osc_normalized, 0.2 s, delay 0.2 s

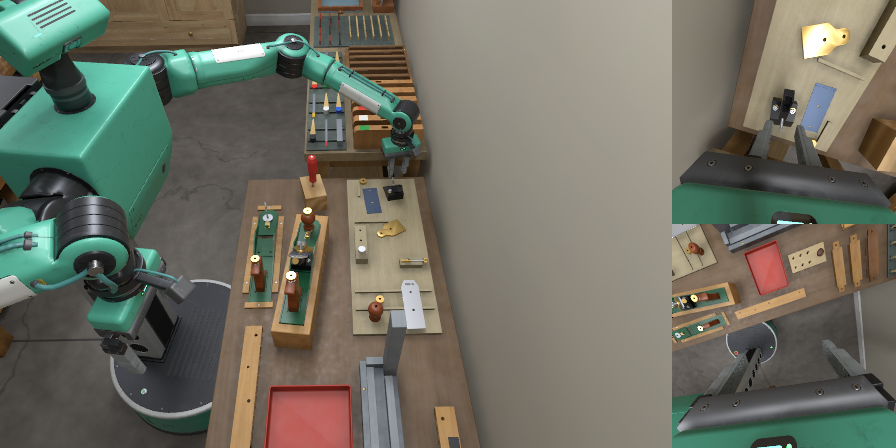R 376 -438 523, 0 0 -100, 0 -100 0, 110. L 741 375 134, 0 0 -100, -95 -31 0, 33. Base. Camera 687 -718 1116, -9 65 -76, 99 12 -1

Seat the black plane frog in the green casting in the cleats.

[0.000, 0.000, 0.000, 0.000, 0.000, 0.000, -1.00, 0.001, 0.000, -0.112, 0.000, 0.000, 0.000, 0.41, 0.000, 0.000, 0.000]
